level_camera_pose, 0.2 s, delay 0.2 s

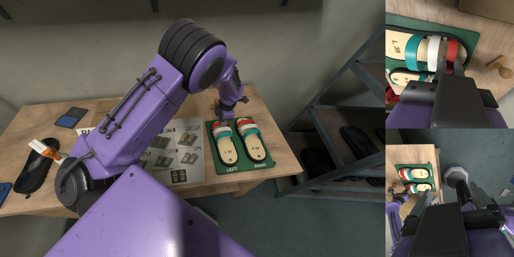R 422 201 89, 0 100 0, 30 0 -95, 94. L 146 571 429, 0 100 0, -13 0 99, 19. Base. Head 34 55. Camera 650, 0 82 57, 100 0 0
R606550272500600500530500405094 L537643357500600500487500599019 B500500500 E500500

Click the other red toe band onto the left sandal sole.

L537646357500600500487500599000
